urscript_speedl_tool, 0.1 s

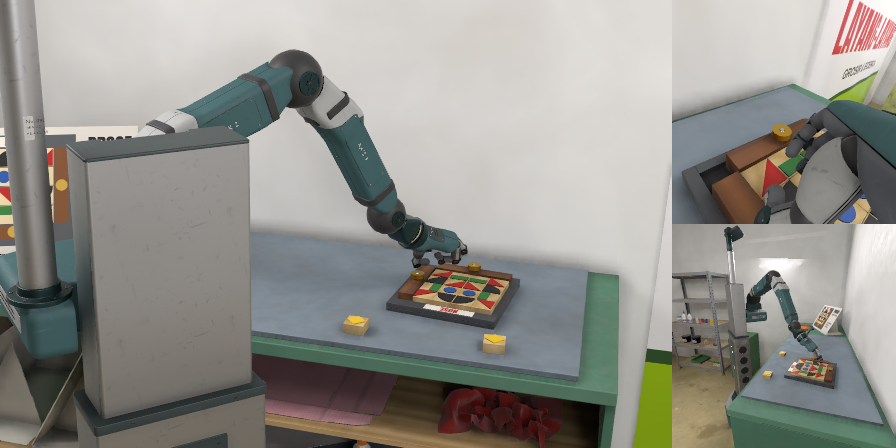R 228 753 1893, 5 85 53, 99 -11 9, 21, tips 17 22 106, 17 72 108, 6 43 74. Base. Camera 821, 1 33 94, 100 -2 0

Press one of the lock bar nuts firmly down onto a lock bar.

speedl(in_tool([0.002, 0.117, 0.026, 0.24, -0.86, -0.70]), a=5)
rq_move(198)
set_thumb([0.000, 0.000, 0.000])
set_index([0.000, 0.000, 0.000])
set_middle([0.000, 0.000, 0.000])
set_base([0.000, 0.000, 0.00])
